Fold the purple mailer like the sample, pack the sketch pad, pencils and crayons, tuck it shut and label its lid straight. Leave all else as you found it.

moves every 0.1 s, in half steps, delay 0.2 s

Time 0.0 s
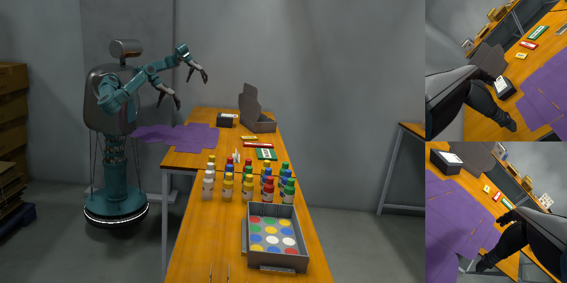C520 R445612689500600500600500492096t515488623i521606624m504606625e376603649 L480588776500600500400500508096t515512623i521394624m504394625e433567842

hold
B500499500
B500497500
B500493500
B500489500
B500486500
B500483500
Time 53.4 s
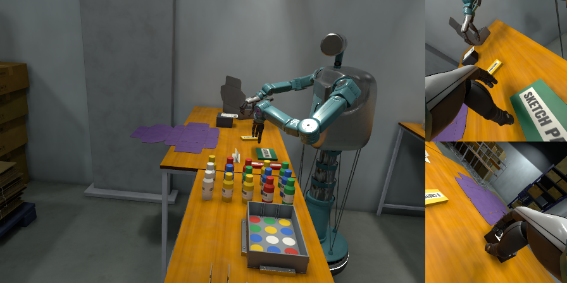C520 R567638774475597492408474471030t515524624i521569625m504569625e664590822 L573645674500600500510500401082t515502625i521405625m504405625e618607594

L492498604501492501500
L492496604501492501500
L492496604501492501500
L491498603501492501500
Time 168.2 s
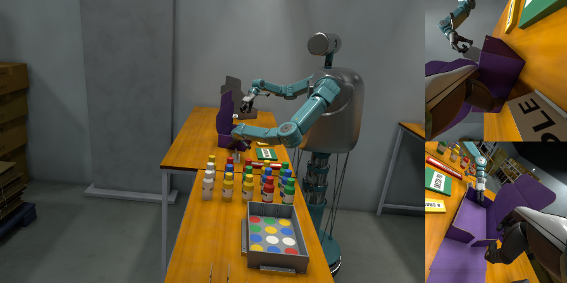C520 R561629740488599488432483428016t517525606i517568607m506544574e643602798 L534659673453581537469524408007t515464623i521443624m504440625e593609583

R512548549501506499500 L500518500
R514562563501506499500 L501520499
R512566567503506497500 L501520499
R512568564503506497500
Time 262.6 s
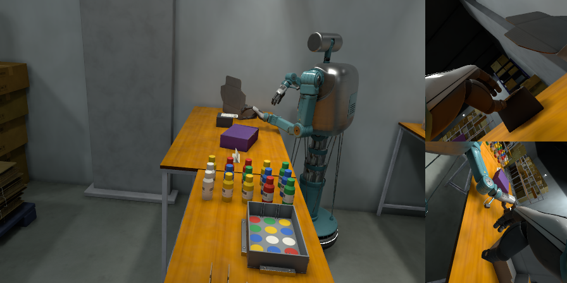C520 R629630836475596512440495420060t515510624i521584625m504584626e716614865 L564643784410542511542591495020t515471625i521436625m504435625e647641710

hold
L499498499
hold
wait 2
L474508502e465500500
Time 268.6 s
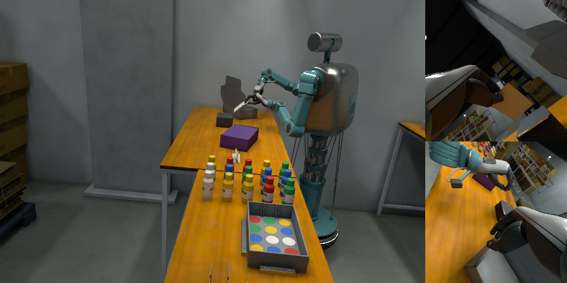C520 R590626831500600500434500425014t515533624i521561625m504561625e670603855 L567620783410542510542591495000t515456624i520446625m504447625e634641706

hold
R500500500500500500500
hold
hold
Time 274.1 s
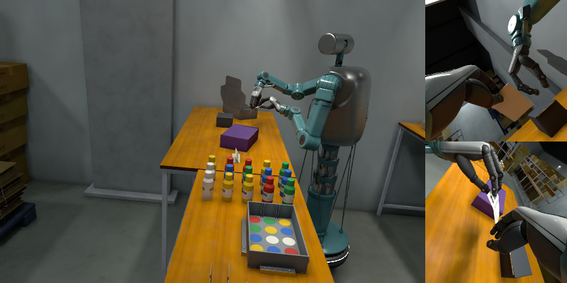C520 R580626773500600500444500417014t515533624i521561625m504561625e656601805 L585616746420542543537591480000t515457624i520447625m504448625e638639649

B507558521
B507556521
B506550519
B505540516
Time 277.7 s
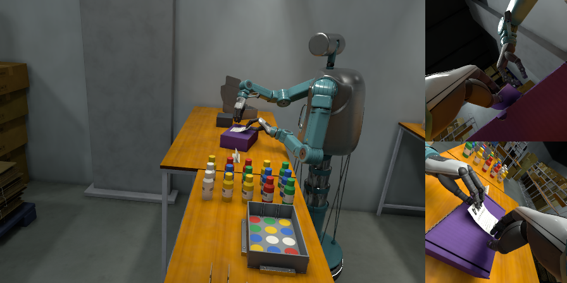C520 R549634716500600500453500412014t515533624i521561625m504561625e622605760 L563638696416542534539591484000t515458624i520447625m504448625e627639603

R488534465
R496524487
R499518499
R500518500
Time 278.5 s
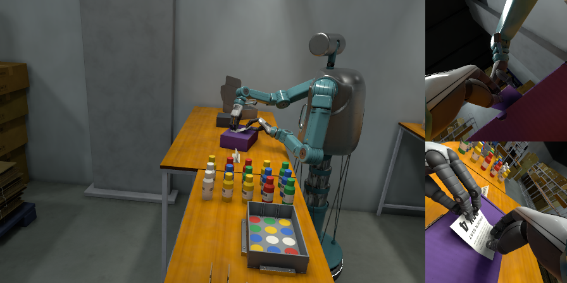C520 R544642703500600500453500412015t516532625i521561625m504561625e618605750 L563638696416542534539591484000t514458624i520447624m504447625e627639603

hold
Lt501494498i500504498m500503498
Rt498501499 Lt499500500i500501500m500501500
Lt500501500i500499500m500499500
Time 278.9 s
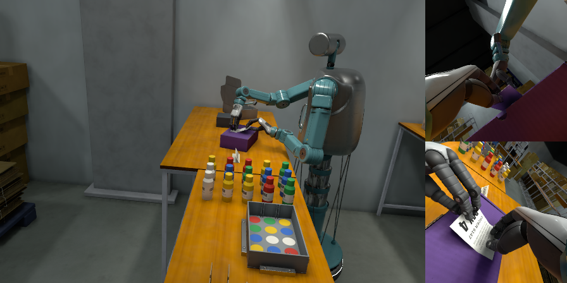C520 R544642703500600500453500412015t516532625i521561625m504561625e618605750 L563638696416542534539591484000t514458624i520447624m504447625e627639603

Rm500501501 Lt500502500i500498500m500498500
Rt498501500 Lt500502500i500497500m500497500
Rt499505499i500498499m500499500 Lt500503500i500497500m500497500
Rt500509498i500495499m500498499 Lt500510500i500491501m500492500
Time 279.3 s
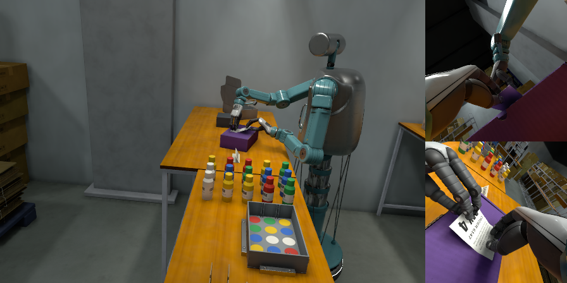C520 R544642703500600500453500412015t516531624i521561625m504561625e618605750 L563638695416542534539591484000t514460624i520446624m504446625e627639603

Rt500511497i500494498 Lt501511500
R501516501 Lt501510499i501495500
Rt500508498i500499500 Lt501507499i501499500m500498500
Rt500502500i500501501
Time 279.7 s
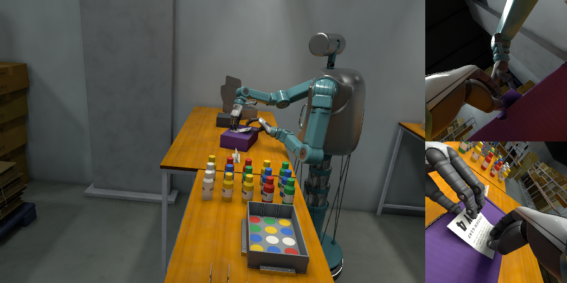C520 R544642703500600500453500412007t516536623i521556623m504559624e618605750 L563638696416542534539591484017t514470625i520437625m504438625e627639603

Rt499500500i500503501m500501501 Lt501501500
Lt501499500
Lt501497500
Rt499499501i500503501m500502501 Lt501497500
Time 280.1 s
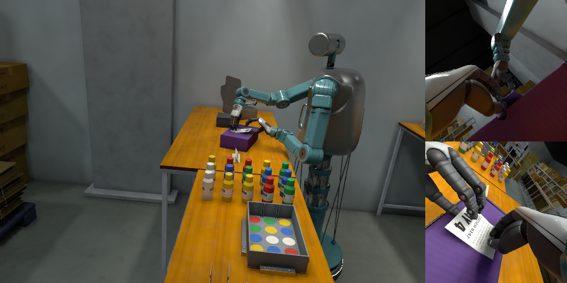C520 R544642703500600500453500412005t516537622i521556624m504558624e618605750 L563638695416542534539591484023t515475624i521437625m504437625e627639603

R501514501 Lt500496500
hold
Rt500498501 L501500499499500499500t500497500
Rt500497501i500503501m500502501 L503500497497500494500
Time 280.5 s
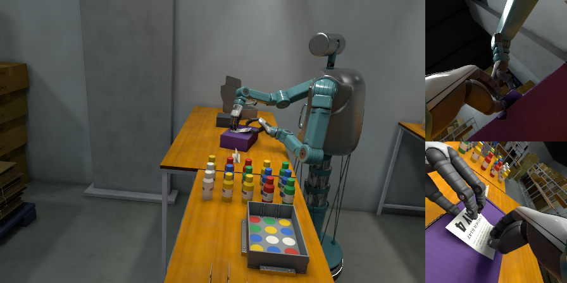C520 R544642703500600500453500412006t516537623i521557624m504559624e618605750 L563638695416542534539591484019t515471624i521437625m504437625e627639603

L506498497498500491500t500498500
Rt499496501i500503501 L510498496498500491500
L516498494496502490500
Ri500503501m500502501 L522496491495500491500
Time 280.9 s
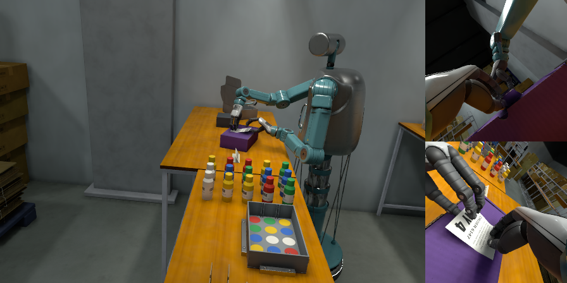C520 R544642703500600500453500411007t516536623i521558624m504559624e618605750 L563638695418546533543589483018t516470625i521437625m504437625e628639603

L519496491495500491500t500501500e510498491
Rt499497501 L522496491495500488500
L525494488495500486500
Rt499498501 L522494491496500487500
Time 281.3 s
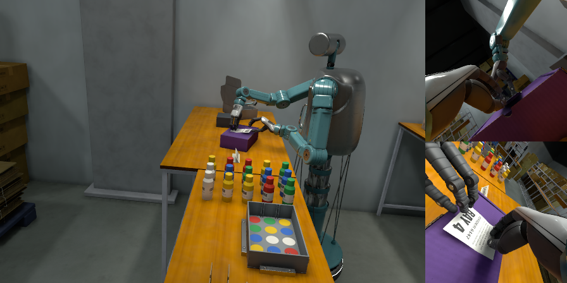C520 R544642703500600500453500412007t516536623i521558624m504559624e618605750 L568637693421553532549585480017t515469624i521437625m504437625e631639601

L512496495498500491500
hold
hold
Rt499496501
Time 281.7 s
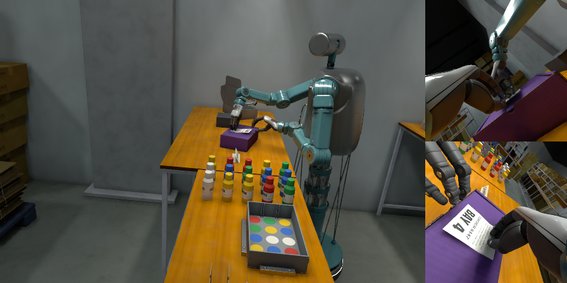C520 R544642703500600500453500412007t516536623i521558624m504559624e618605750 L572636692426559530555580478018t515470624i521437625m504437625e635639600

hold
hold
Ri500503501m500502501
L497502500
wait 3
Rt499495501i500504501m500503501 L470496473493506490500
R501514504t499492501i500508501m500507501 L443490446490514480500e442474433
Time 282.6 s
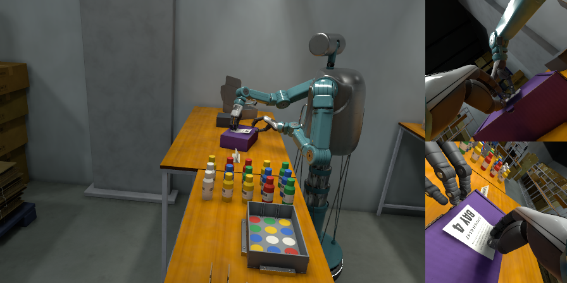C520 R544642703500600500453500412008t516536623i521558624m504559624e618605750 L572636692426559530555580478018t515470624i521437625m504437625e635639600

R500512503t499487501i500512501m500510501 L434486436490518477500e419458417
R500510503t499486501i500513501m500511501 L436490439490516480500e418446418
Rt499486501i501512501m500510501 L444512456492512485500e443456441
R503508506t499489501i501509501m500508501 L455536474e476474468
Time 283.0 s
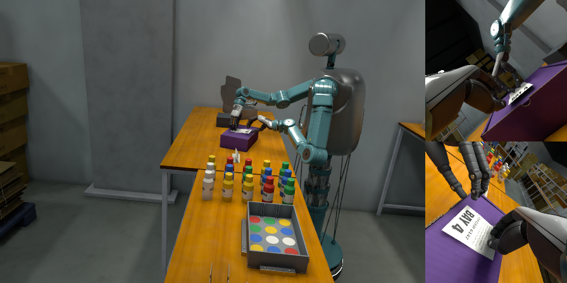C520 R544642703500600500453499411014t516534623i521562624m504563624e618605750 L563635682435569532562572469018t515470624i521437625m504437625e625634588

Rt499491501i501507501 L472540487
R503506503t499493501i500506501m500505501 L490532495
R507508499t500495501m500503502 L500520500499500499500
R514508495t500503500i500499500m500501500 Lt499504501
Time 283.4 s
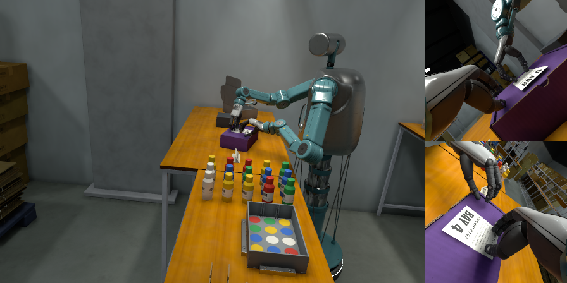C520 R544642703500600500453500412036t515521624i521572625m504572624e618605750 L554640676442574533564567463017t516469624i521437625m504437625e617627580

R523508493t501512499i500493499m500497500 Lt499507502
R529510490t502520497i500488498m500495499 Lt499509503
R535508488t503520495i499488497m500494498 Lt499510503
R537508488t503511497i500493498m500495499 Lt499511503
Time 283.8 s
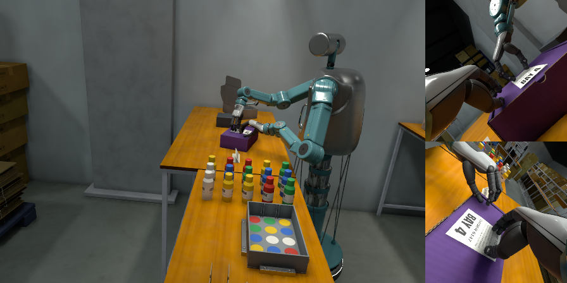C520 R547642702499600500453500412036t514522624i521572625m504573625e620607751 L554641676442574534564567463012t516464622i521437625m504437625e618627580

R537508488t501499500i500500501m500498500 Lt499512503
R536506486t499484504i500510503m500504502 Lt499513503
R536506486m500506503 Lt499514503
R535506488t499489502i500510501m500506502 Lt499515503
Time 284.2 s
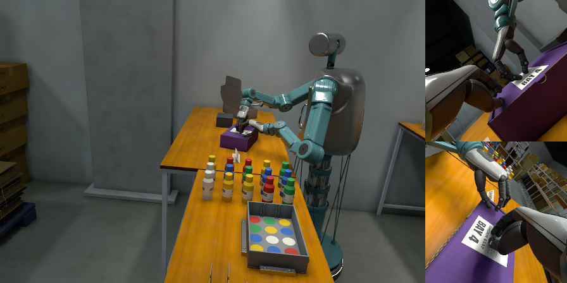C520 R554643699499600500453500412011t516538621i521562623m504566623e624612753 L554641676442574534564567463012t515464623i521437625m504437625e618627580

R529508490t500493501i501507501m500505502 Lt499516503
R524508491i501505501 Lt499517503
R517508495t501496500i501500500 Lt499518502
R510510496i500498500 Lt499518502
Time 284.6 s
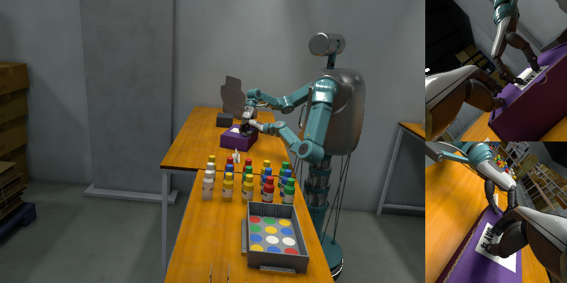C520 R561642696499600500453499412034t514523624i521573625m504571625e628615755 L554641676442574534564567463013t515465624i521437625m504437625e618627580

Lt499519502
Rt500501501 Lt499519503
Ri500499500m501502501 Lt499520503
Rt501502501
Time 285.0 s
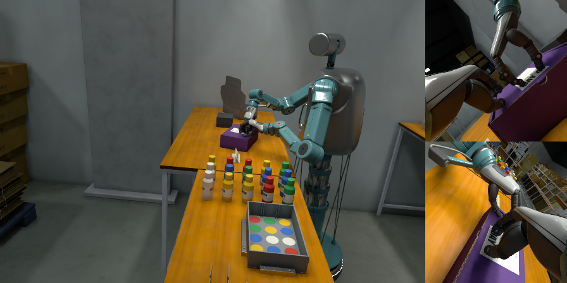C520 R563642695499600499453499412038t515520624i521572626m504572625e629616755 L554641676442574534564567463014t515466623i521437625m504437625e618627580

R504504504t501502500 L499510499t499521503
R512482525t501502500m500501501 L497492494
R519458548t501502499 L495470488t498521502
R529452574t500501499m500498499 L491464473
R538464592 L484466455t498503500
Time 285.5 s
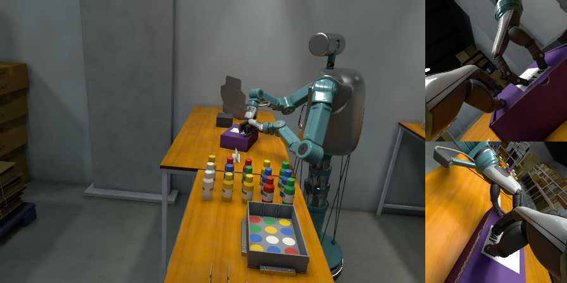C520 R564641697500600500453500412036t515522625i521572626m505574626e629616757 L554639675442574534564567463019t517471625i521437625m504437625e617627579

R540474601t500499500m500498499 L480470448t500488499
R540474601 L479470447t501484499
R540474601 L480470448e486440448
R539478594 L480474451t501493499e487438453
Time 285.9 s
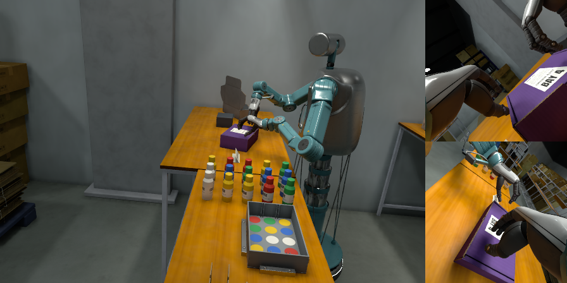C520 R572633715500600500453500412034t515523624i521572626m504572625e636614770 L551632667442575533565567463031t514483626i521437625m504437625e614619571

R524486559 L486484470e494460473
Le499488493
R500500503
R500502500
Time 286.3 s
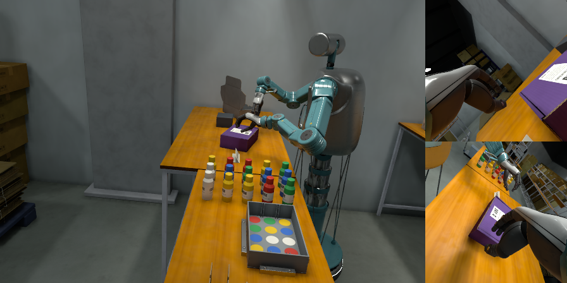C520 R579628734500600500453500412034t515522624i521572626m504572625e646611781 L547627658442575533564567462018t515470625i521437625m504437625e611608562

hold
hold
L501500499
L503500500
hold
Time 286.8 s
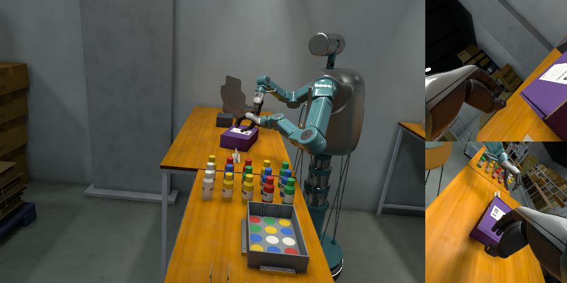C520 R579628734500600500453500412034t515522624i521572626m504572625e646611781 L547627658442575533564567463018t515470625i521437625m504437625e611608562

hold
hold
R512496540499514501500
R529492582497528503500
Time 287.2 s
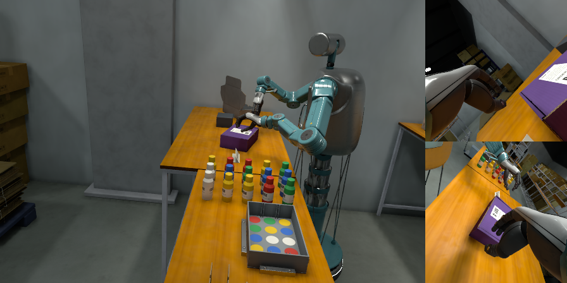C520 R579628734500600500453500412034t515522624i521572626m504572625e646611781 L547627658442575533564567463018t515470625i521437625m504437625e612608562

R538492601498534504500
R536492599498534504500
R534490596497532503500
R534492596497532503500
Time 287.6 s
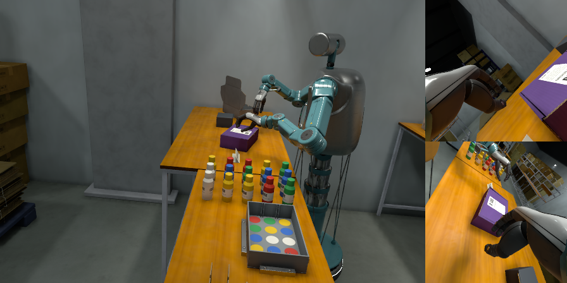C520 R585626750498600499437498422034t515522624i521572626m504572625e657610788 L547627658442575533564567463018t515470625i521437625m504437625e612608562

R526498598499532501500
R515504600499530501500
R498512599499528501500
R485520600500528503500
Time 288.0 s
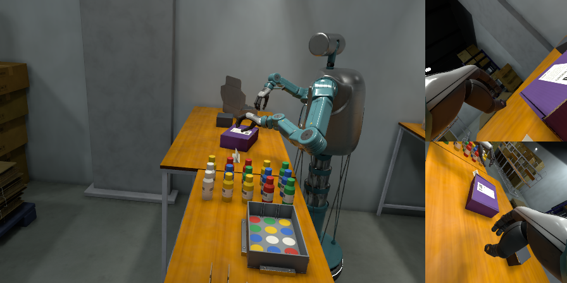C520 R591625771495600498421495440034t515522624i521572626m504572625e674606795 L547627658442575533564567463018t515470625i521437625m504437625e612608562

R480524600500528503500
R480524600498528504500
R478524598498526504500
R478524598500526503500
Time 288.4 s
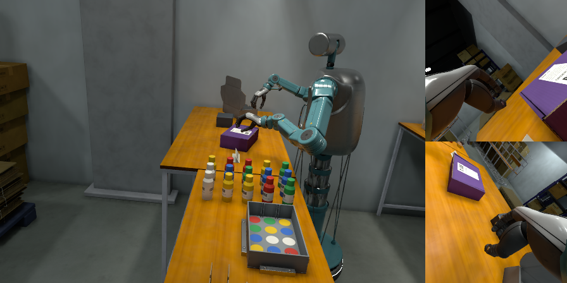C520 R588629793493600497410492457034t515522624i521572626m504572625e678604797 L547627658442575533564567463018t515470625i521437625m504437625e612608562

R478524598500528503500
R480522591500526503500
R489514556500516500500
R496506520
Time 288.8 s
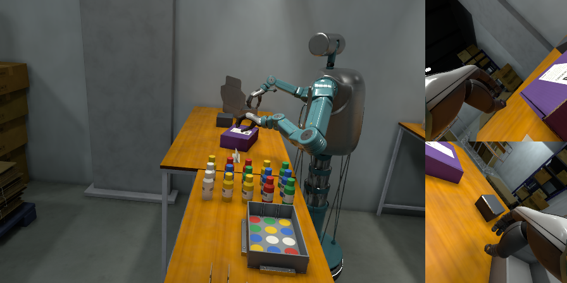C520 R583634814490599497403490476034t515522624i521572626m504572625e675604797 L547627658442575533564567463018t515470625i521437625m504437625e612608562

hold
R500500497501500501500
hold
R500500500
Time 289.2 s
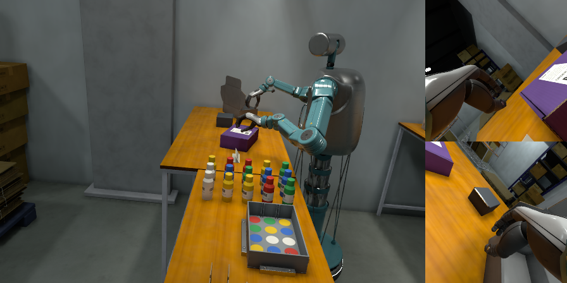C520 R582636818490599498402490480034t515522624i521572626m504572625e672604797 L547627658442575533564567463018t515470625i521437625m504437625e612608562

B500499500
B498494503
L500500500 B496485508
B493475513
B490465517
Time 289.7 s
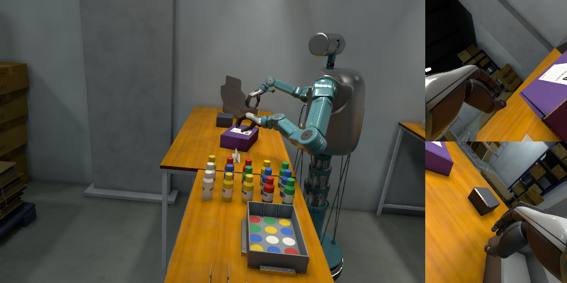C520 R582636819490599498403490480034t515522624i521572626m504572625e673604798 L547627658442575533565567463018t515470625i521437625m504437625e613608563

B487456522
B486449526
B485443529
B484440531
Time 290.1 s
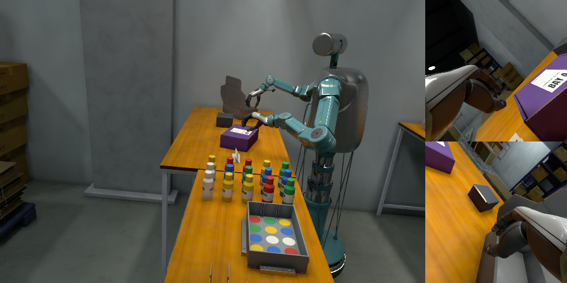C520 R584636826490599498404490475034t515522624i521572626m504572625e676604810 L558627664441575530566567466018t515470625i521437625m504437625e627608572

B483438532
B483437532
B483438531
B484441530
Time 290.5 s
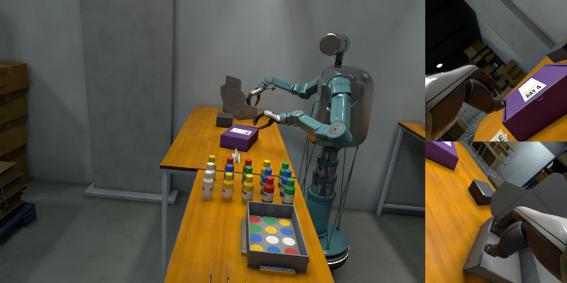C520 R586636840490599497406490466034t515522624i521572626m504572625e679604832 L575627675438575524569567473018t515470625i521437625m504437625e653608590

B486446528
B488453524
B489461520
B491470516
